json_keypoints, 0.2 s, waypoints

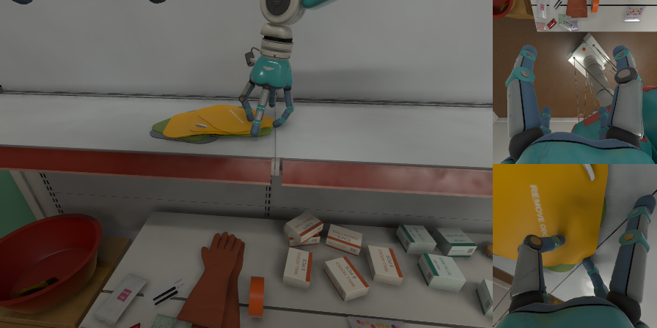R 514 -408 994, 10 8 -99, -81 -58 -13, 41, tips 0 -28 122, 93 0 112, 0 26 122, -93 0 112. L 348 -67 1201, 0 0 -100, 0 -100 0, 126, tips 0 73 123, 73 0 123, 0 -73 123, -73 0 123. Camera 145 -57 1179, 67 -55 -50, -63 -77 0
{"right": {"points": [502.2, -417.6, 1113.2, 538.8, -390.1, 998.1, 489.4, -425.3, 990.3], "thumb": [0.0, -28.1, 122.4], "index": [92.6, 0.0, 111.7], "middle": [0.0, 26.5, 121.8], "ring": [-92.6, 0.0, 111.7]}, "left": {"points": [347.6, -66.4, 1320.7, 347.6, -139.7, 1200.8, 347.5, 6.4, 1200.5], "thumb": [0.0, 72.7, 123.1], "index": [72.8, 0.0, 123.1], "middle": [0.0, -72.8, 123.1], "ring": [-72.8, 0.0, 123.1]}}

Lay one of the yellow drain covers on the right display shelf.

{"right": {"points": [501.3, -418.7, 1108.1, 532.9, -394.6, 992.0, 491.8, -423.7, 985.9], "thumb": [0.0, -23.6, 121.3], "index": [88.7, 0.0, 114.8], "middle": [0.0, 20.9, 120.7], "ring": [-88.7, 0.0, 114.9]}, "left": {"points": [348.1, -67.2, 1320.7, 348.1, -140.4, 1200.8, 348.0, 5.7, 1200.6]}}
